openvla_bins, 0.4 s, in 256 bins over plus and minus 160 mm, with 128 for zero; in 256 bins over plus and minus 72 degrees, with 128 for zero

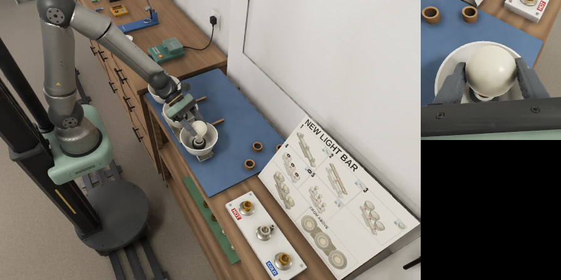R -44 -44 1070, 62 77 17, -49 55 -68, 58. Base. Camera 953, 1 -62 -78

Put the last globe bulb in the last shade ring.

128 133 133 128 128 128 126 128 128 128
